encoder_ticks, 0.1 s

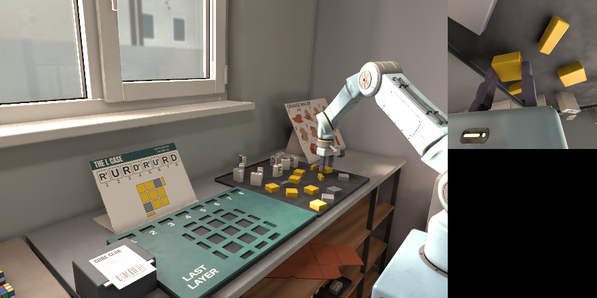R joints 34 53 -3 77 -13 59 -39, 567 -360 39, 0 0 -100, 26 97 0, 37. Torso joints 428. Camera 40 817 445, 65 -71 -26, -73 -68 1
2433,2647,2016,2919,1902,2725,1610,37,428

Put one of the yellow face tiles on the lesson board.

2406,2601,2015,2965,1902,2723,1629,0,428
